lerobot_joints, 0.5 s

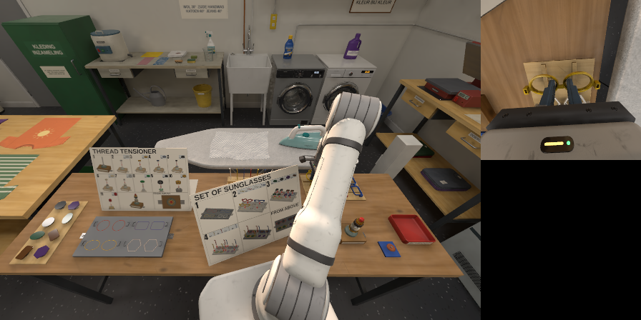R joints 40 49 95 0 36 63, 497 -372 904, 0 0 -100, 97 -22 0, 22. Torso joints 601. Base. Head -14 44. Camera 3 129 1636, 69 -17 -70, -24 -97 0
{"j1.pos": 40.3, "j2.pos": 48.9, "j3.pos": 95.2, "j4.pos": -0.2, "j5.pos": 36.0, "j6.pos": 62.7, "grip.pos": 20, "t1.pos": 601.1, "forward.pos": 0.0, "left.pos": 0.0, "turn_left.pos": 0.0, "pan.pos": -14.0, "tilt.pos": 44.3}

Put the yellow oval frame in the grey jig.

{"j1.pos": 31.0, "j2.pos": 37.5, "j3.pos": 100.5, "j4.pos": -0.1, "j5.pos": 41.9, "j6.pos": 61.7, "grip.pos": 0, "t1.pos": 601.1, "forward.pos": 0.1, "left.pos": 0.0, "turn_left.pos": 0.0, "pan.pos": -14.0, "tilt.pos": 44.3}
